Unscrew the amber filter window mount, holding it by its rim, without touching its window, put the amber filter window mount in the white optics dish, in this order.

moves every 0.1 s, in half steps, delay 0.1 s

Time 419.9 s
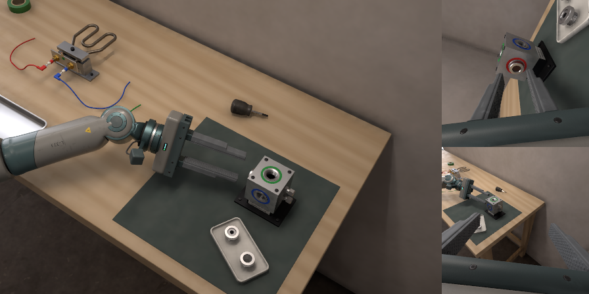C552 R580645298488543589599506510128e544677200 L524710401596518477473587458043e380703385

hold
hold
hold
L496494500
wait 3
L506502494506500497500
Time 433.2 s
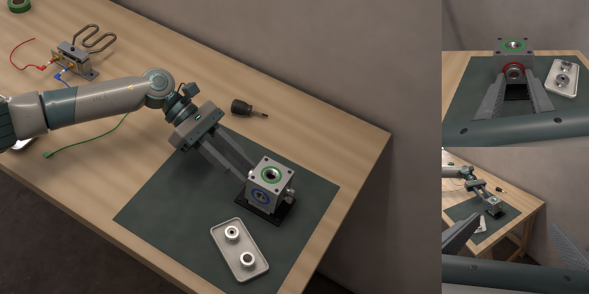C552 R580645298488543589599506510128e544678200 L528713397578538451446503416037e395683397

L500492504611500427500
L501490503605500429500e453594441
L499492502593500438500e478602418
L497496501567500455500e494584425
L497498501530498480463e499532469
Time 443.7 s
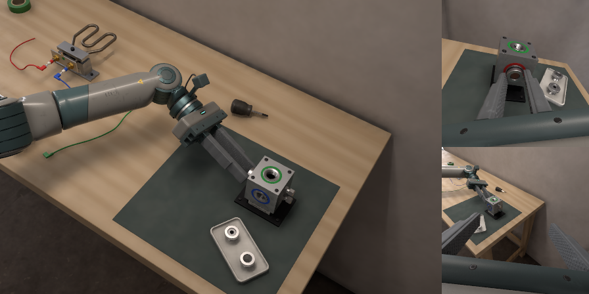C552 R580645298488543589599507510128e545678200 L528712397569533436451456425039e411675394

L499500502571498456500
L500498504592498440500
L501496503605500429500
L501494503612500425500
L501492503608500428500
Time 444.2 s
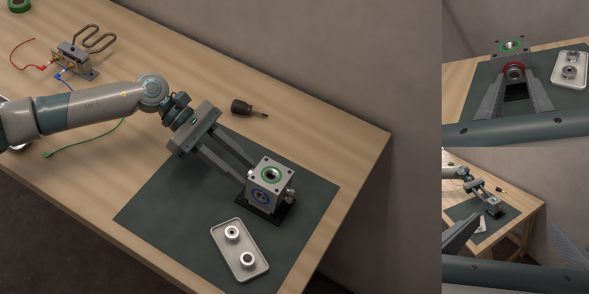C552 R580645298488543589599506510128e544678200 L529712397583536457447525419037e391687395

L498492503601500431500
L498492503589500440500
L499494502564500456500
L500496500531500478463
L498498499482500511500
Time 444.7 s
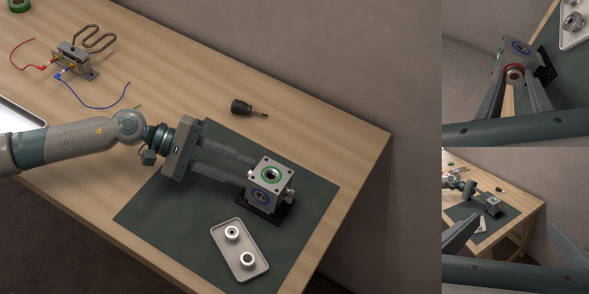C552 R580645298488543589599507510128e545678200 L529711398595519477473587458037e384701386

L495502497441500538500
L495504497412500558500e532418557
L493504496398500566500
L494504494392500572500
L492502493391498574500
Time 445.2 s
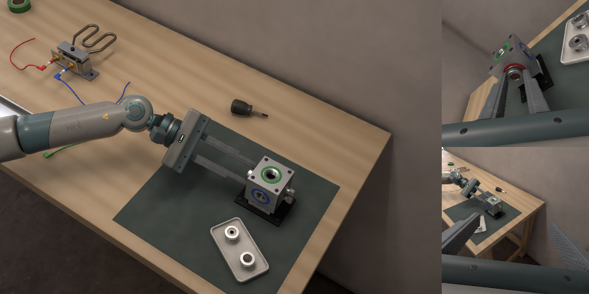C552 R580645298488543589599506510128e544678200 L529712398587533462451543424029e391687396

L492502493398500571500
L492500493408500565500
L494500494430500550500
L494500494453500533510
L496500495495500504508
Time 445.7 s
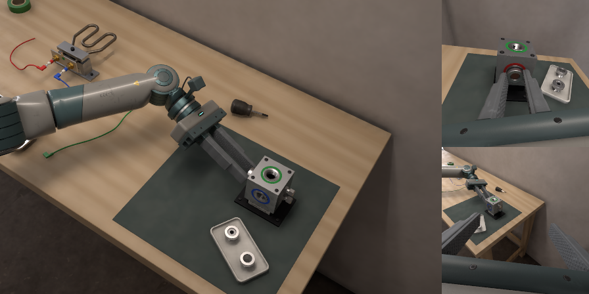C552 R581645298488543589599507510128e544678200 L528712397569533436450458424034e410675394

L497500498535500479500
L499498502571500456500
L500498504594498441500
L500496504607500430500
L500494504612500425500
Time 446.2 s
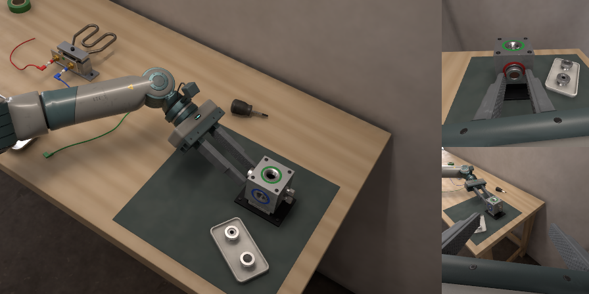C552 R580645298488543589599506510128e544678200 L528713397579538451446505416037e395683397

L500492504610500425500
L501492503605500429500e454602435
L499494502590500439500e479604416
L499496502563500458500
L497496501523500483463e499524477
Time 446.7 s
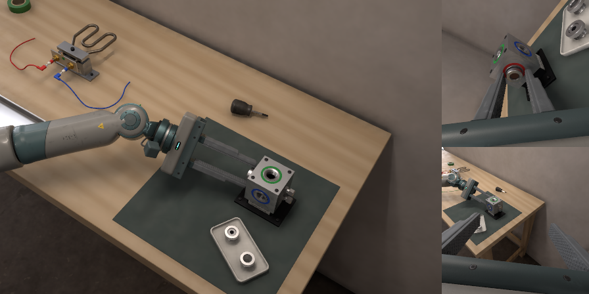C552 R580645298488543589599507510128e545678200 L529712398595521475469583454037e385702385

L498498499472500516500e502458538
L497500498434500543500
L496504495408500560500
L494504494397500568500
L494504494392498572500
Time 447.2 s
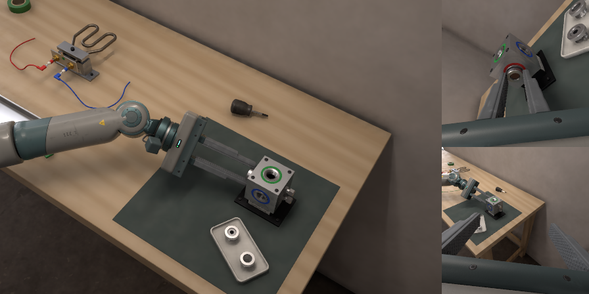C552 R580645298488543589599506510128e544678200 L529712398588532464452549427029e389689395

L492502493391500574500
L492502493398500571500
L492500493409500563500
L494500494432500546500
L494500494461500528510
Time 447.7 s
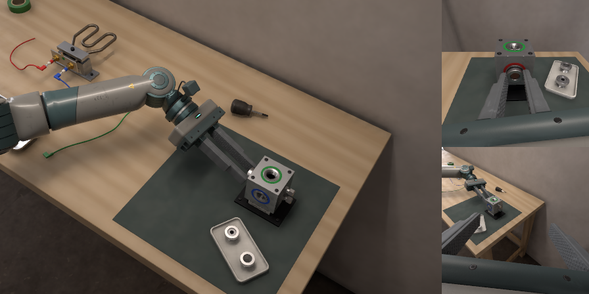C552 R581645298488543589599507510128e544678200 L528712397571534438449464422029e408676395

L496500495504500500508
L498500499543500474500
L499500502576500451500
L500498504596500437500
L500496504608500428500
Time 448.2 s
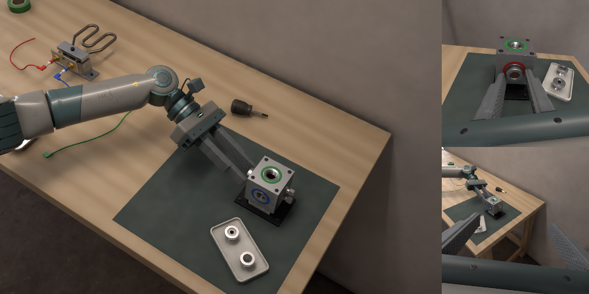C552 R580645298488543589599506510128e544678200 L528713397576538446446490417037e398681397

L500492504612500425500
L500492504609500426500
L501490503602500429500e458600432
L499494502584500442500e481598420
L497496501560498460500
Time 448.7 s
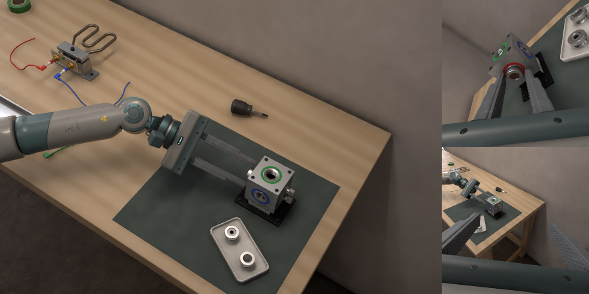C552 R580645298488543589599507510128e545678200 L529712398593524473465577446037e385699388

L497496501533498478500
hold
hold
hold
L498498499494500503463
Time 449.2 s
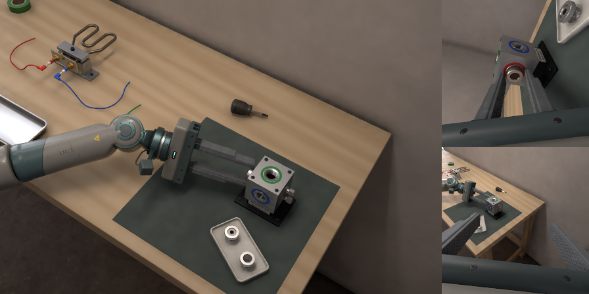C552 R580645298488543589599507510128e545678200 L529711398596517478476590463037e384704383

L498500496469502519500e503452543
L496502495439502539500
L496504495413500556500
L494504494400500567500
L494504494392500572500
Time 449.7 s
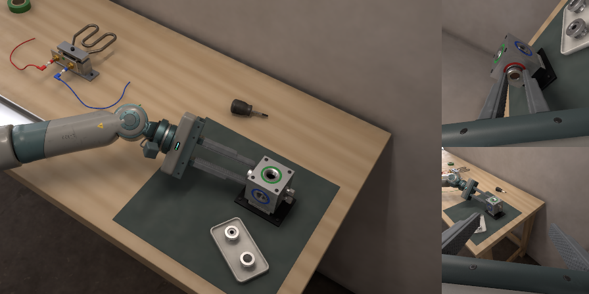C552 R580645298488543589599506510128e544678200 L529712398589531466455555430029e387690394

L495502493391500574500
L495502493398500571500
L495500493405500566500
L495500493424500553500
L495498493447500537510
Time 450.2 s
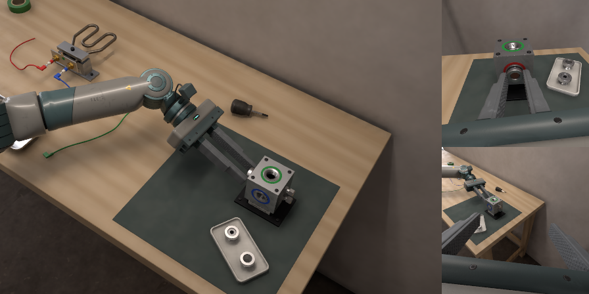C552 R581645298488543589599507510128e544678200 L528712397573535441447474419029e407676395

L496500495487500511508
L498500499528500484500
L499500502565500459500
L498498503591500441500
L500496504604500430500
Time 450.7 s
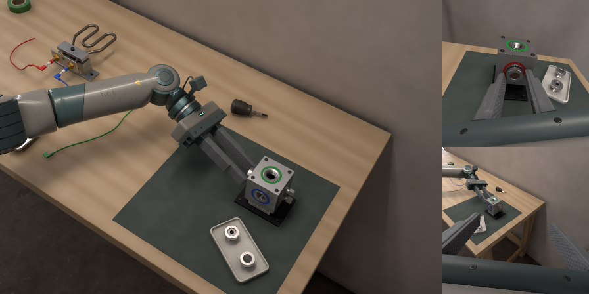C552 R580645298488543589599507510128e544678200 L528713397574537444446482417037e400679397

L500494504612500425500
L500494504609500426500
L501492503605500429500
L501492503594500436500e473602422
L499494502569498452500e492586426
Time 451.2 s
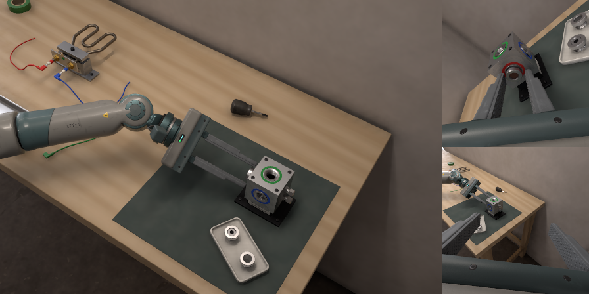C552 R580645298488543589599507510128e544678200 L529712398593524473465577447037e385696390

L497496501534498476463
L497498501483498509500e499468530
L495502497441500538500
L495504497411500560500
L493504496396500570500
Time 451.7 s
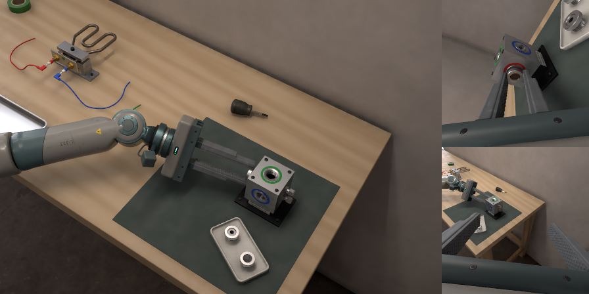C552 R580645299488543589599506510128e544677200 L529712398592527471460567438029e385692393

L491504495392500572500
L492502493391500574500
L492502493396500570500
L492500493406500564500
L494500494428500549500
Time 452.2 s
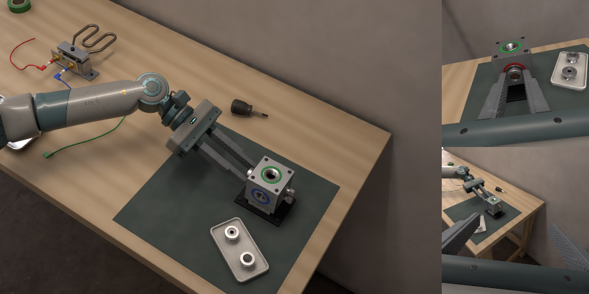C552 R581645298488543589599507510128e544678200 L528712397574535443447478418029e403677396

L494500494453500533510
L495500497496500507508
L496502500536500481500
L498498503571500456500
L498498503593500438500
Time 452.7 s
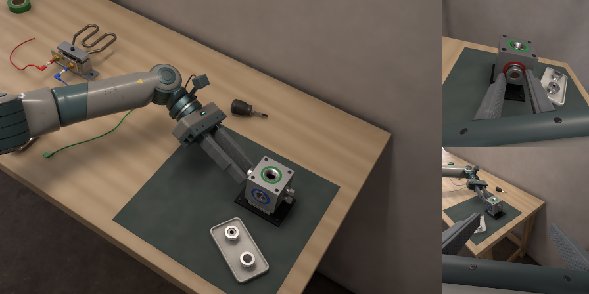C552 R580645298488543589599507510128e544678200 L528713397573537443447478418037e403677397

L501496503605500429500
L501494503612500425500
L501492503612500425500
L501492503608500428500
L499492502590500439500e474596428
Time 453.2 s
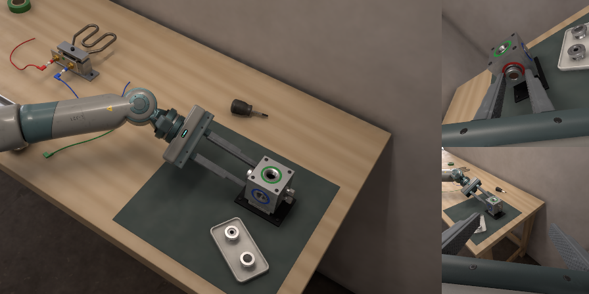C552 R580645298488543589599507510128e544678200 L529712398590530469457562434037e385692393

L498494503563500458500e493576436
L496498502519498488463e500524479
L498500499469500519500
L496504495429500544500
L496504495405500561500e538414559
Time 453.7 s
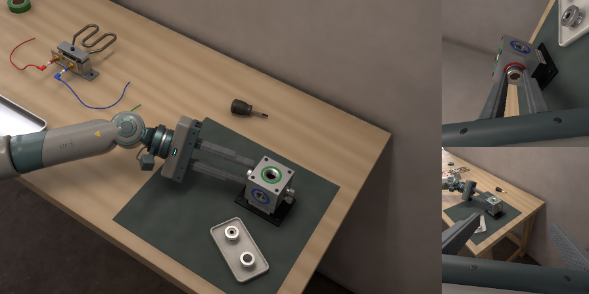C552 R580645298488543589599506510128e544677200 L529712398593524473464575445029e385696391

L494504494396500570500
L494504494392500572500
L494502494392500572500
L494502494399500569500
L494500494412500561500
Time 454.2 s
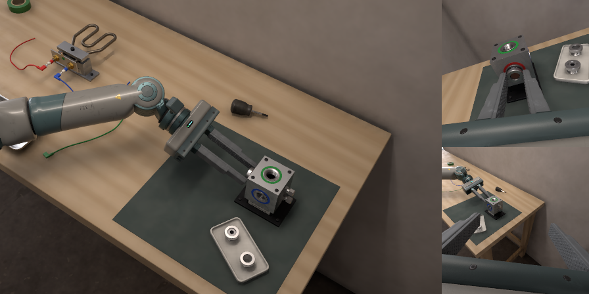C552 R581645298488543589599507510128e544678200 L528712398576536446445490417029e400679397

L494500494437500547500
L496500495466500527510
L498500496508498498508
L498498499546498471500
L498498503580500449500
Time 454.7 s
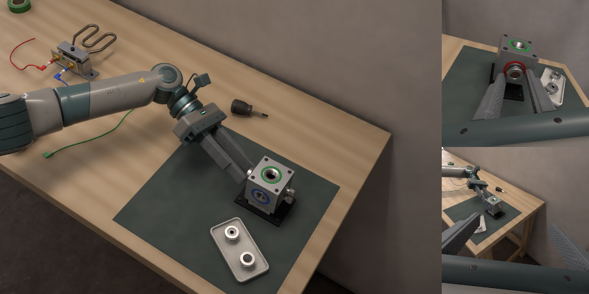C552 R581645298488543589599507510128e545678200 L528712397571536440449468420037e406676396

L498498503597500435500
L500496504608500428500
L501494503612500425500
L500492504609500426500
L501492503602500429500e464606426
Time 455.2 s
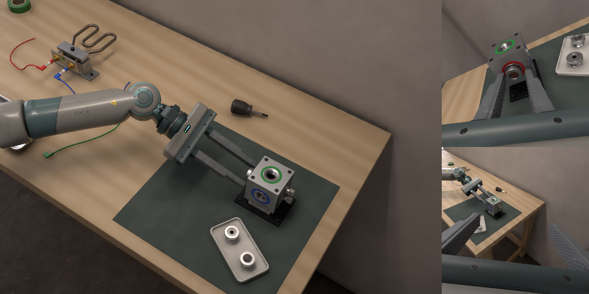C552 R580645298488543589599507510128e544678200 L528712398588533465452550427037e387690395

L498494503582500445500e485600418
L499496502556500463463
L499496502508498493500e501500498
L498502496460500526500e504440553
L496504495423500550500
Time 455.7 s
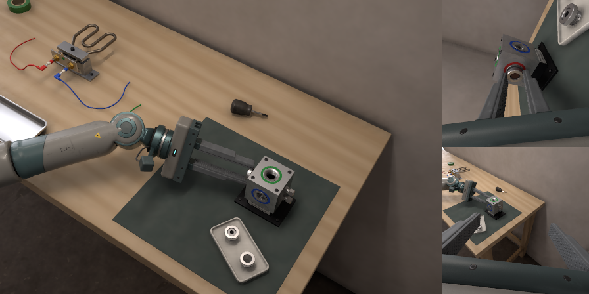C552 R580645298488543589599506510128e545677200 L529711399595521475469583453029e384699388

L496504495402500564500
L494504494393500570500
L494504494392500572500
L494502494395500571500
L494502494401500568500
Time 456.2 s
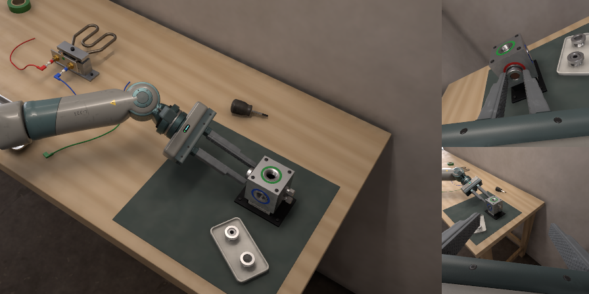C552 R581645298488543589599507510128e544678200 L528712398579536450445505416029e397681397

L494500494416500558500
L494500494441500542500
L496500495475498520510
L497502498516498493508
L498502499553500468500
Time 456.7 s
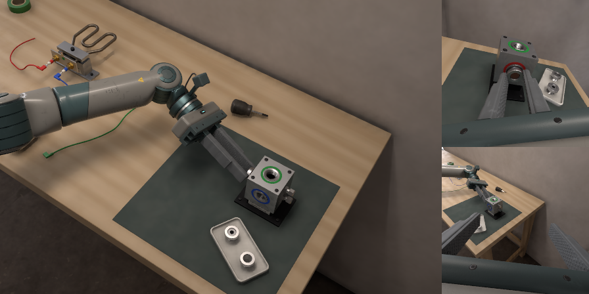C552 R581645298488543589599507510128e545678200 L528712397569533436450458424037e409675395

L498498503584500446500
L501496503600500433500
L500494504609500426500
L500492504612500425500
L500492504609500426500
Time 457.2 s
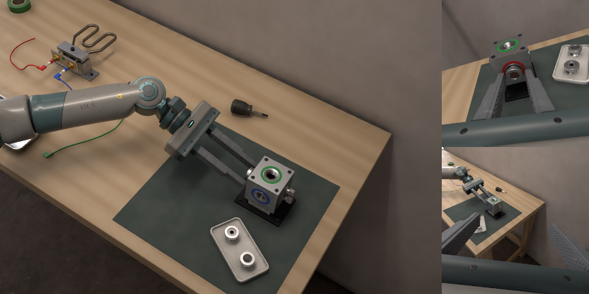C552 R580645298488543589599506510128e544678200 L528712398585535460449535422037e389687396

L499492502601500431500e463600431
L499494502578500448500e485586429
L499496502549498466500
L499496502523498483500
hold
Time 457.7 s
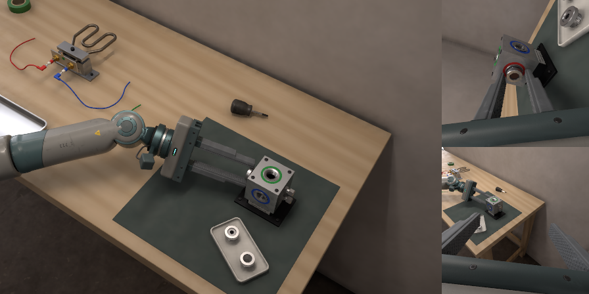C552 R580645298488543589599507510128e545678200 L529712398596517477475589462037e384702385

hold
L497498498
L497498498500500500500
L497498498496500502463
L497500498470500520500e505462535
L496502495439502539500
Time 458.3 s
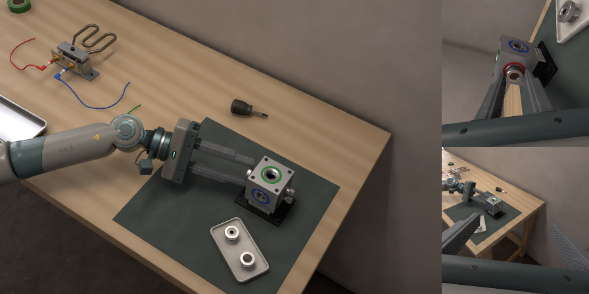C552 R580645298488543589599506510128e544678200 L529711399596518477474587459029e383701386

L496504495413502556500
L494504494400500567500
L494504494394500573500
L494502494391500574500
L494502494396500570500
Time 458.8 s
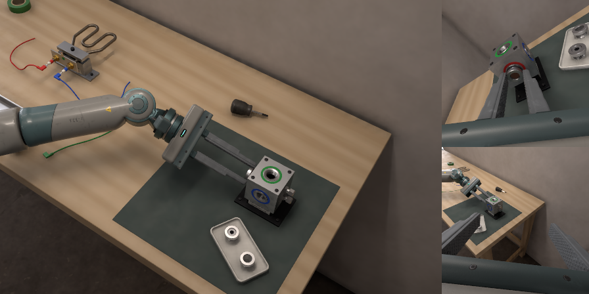C552 R580645298488543589599506510128e544678200 L528712398584535458448528419029e394684397

L495500493405500566500
L494500494424500553500
L496500495449500537510
L498500496487500511508
L498498499529500482500
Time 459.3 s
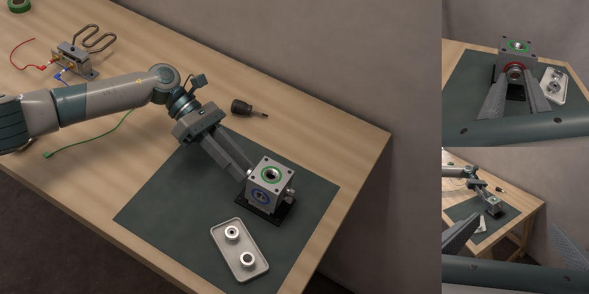C552 R581645298488543589599507510128e544678200 L528712397569533436451457424039e410674394

L499498502565500459500
L498498503591500441500
L500496504604500430500
L501494503612500425500
L501492503609500426500
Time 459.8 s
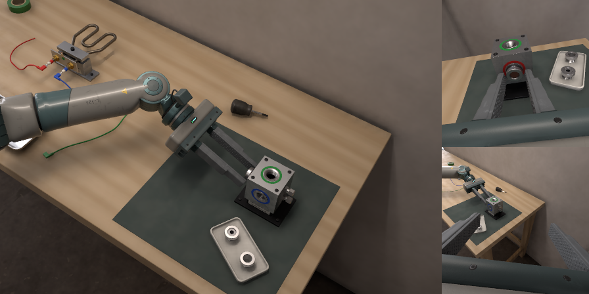C552 R580645298488543589599506510128e544678200 L528713398582537456446521418037e391685397

L501492503605500429500e448594445
L498492503594500436500e474604421
L498496503569498452500e491586423
L497496501534498476463
L498498499482500511500e501466531
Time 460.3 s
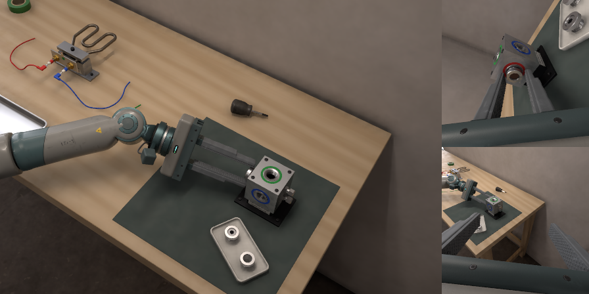C552 R580645298488543589599507510128e544677200 L529712399596518477473587459035e384703384

L497498498441500538500
L496504495412500558500
L494504494397500568500
L494504494392500572500
L492502493391500574500
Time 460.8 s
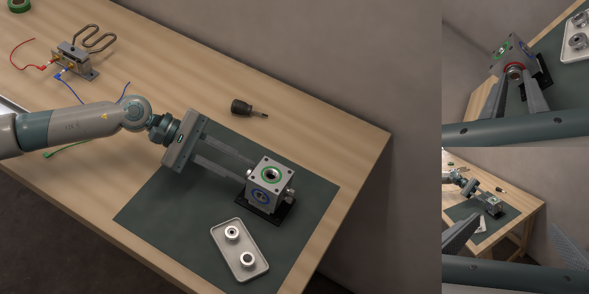C552 R580645298488543589599506510128e544678200 L528712398587533463451543424029e391686396

L494502494398500571500
L494500494406500564500
L494500494428500549500
L496498495454500532510
L498500496497500505508
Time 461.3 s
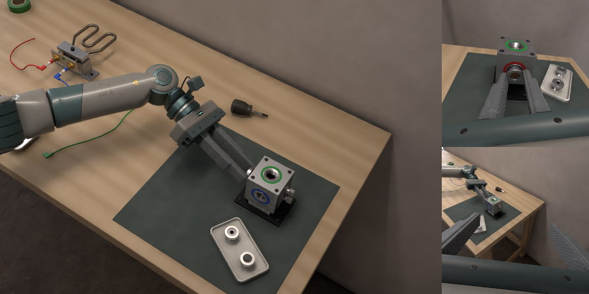C552 R581645298488543589599507510128e544678200 L528712397569533436450458424034e410674395

L498500499535498479500
L499500502571498456500
L497498505593500438500
L500496504607500430500
L500494504612500425500
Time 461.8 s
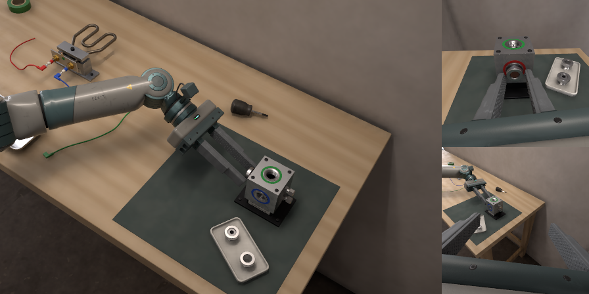C552 R580645298488543589599506510128e544678200 L528713398579538451446505416037e394683397

L501492503609500426500
L501492503605500429500e454596439
L499492502589500440500e478600421
L499496502564500456500
L497496501523500483463e499524477
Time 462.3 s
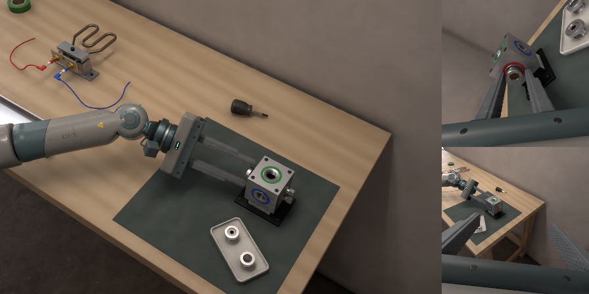C552 R580645298488543589599507510128e544678200 L528712398595521475469583453037e384701386

L498498499473500515500e501454542
L495504497434500543500
L493504496408500560500
L493504496396500570500
L493504496391500574500
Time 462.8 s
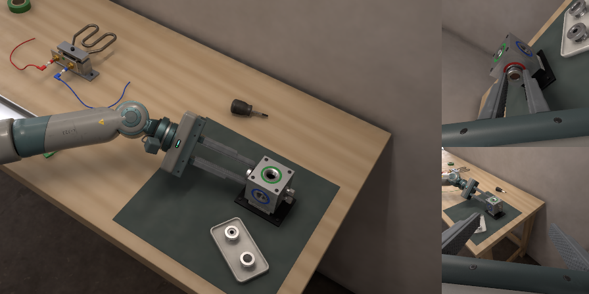C552 R580645298488543589599506510128e544678200 L529712398589530467455557431029e388688396

L491504495391500574500
L492502493399500569500
L494500494411500562500
L494500494434500547500
L495500497463500529510
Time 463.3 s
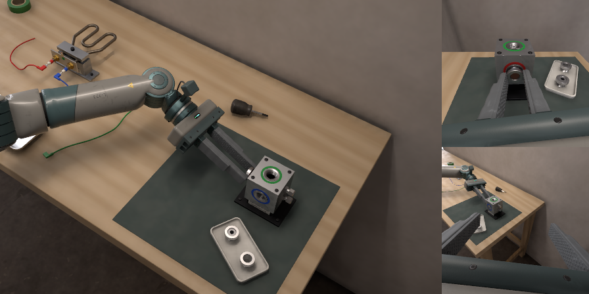C552 R581645298488543589599507510128e545678200 L528712397571534438449464422029e408675396

L497502498504500500508
L497502501543500474500
L499500502576500451500
L498496503596498437500
L500496504608498428500
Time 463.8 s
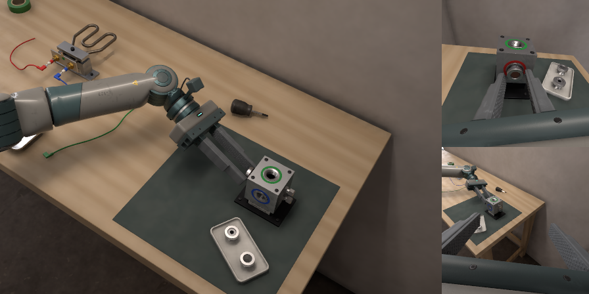C552 R580645298488543589599506510128e544678200 L528713398577538449445499416037e398679398

L500492504612500425500
L501492503611500427500
L501492503605500429500e457602434
L499494502586500443500e479598424
L497496501557500461463
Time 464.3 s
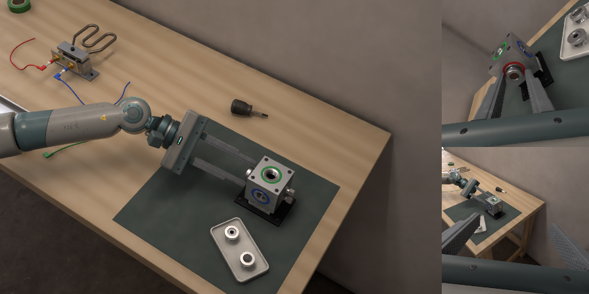C552 R580645298488543589599507510128e544678200 L529712398594522475468581452037e384698390

L497496501508500493500e500508491
L497500498461500524500
L496504495424500549500
L494504494402500564500
L494504494393500570500
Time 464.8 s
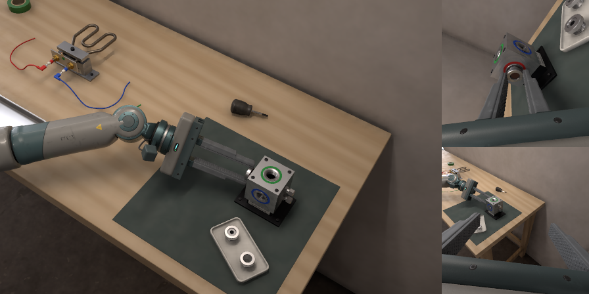C552 R580645298488543589599506510128e544678200 L528712399590530468456560433029e386691394

L494504494389500573500
L494502494394498573500
L494500494401500568500
L494500494416500558500
L496498495440500541500
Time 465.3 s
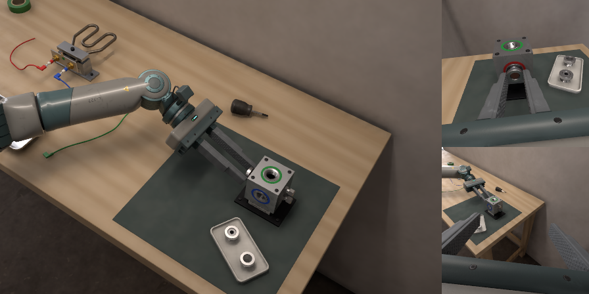C552 R581645298488543589599507510128e544678200 L528712398572535440447471420029e406677396

L496500495475498520510
L498500499517498491508
L499500502554500466500
L498498503584500446500
L500498504600500433500
